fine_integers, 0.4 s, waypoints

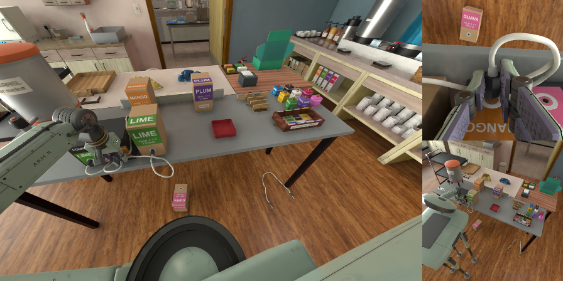R 681 224 856, 16 -2 -99, 8 100 -1, 15. Base. Camera 230 -26 1347, 64 -22 -74, -32 -95 0
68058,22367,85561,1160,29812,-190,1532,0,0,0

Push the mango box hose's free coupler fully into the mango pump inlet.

68069,22548,85639,1026,29540,-165,3024,23,5,-2
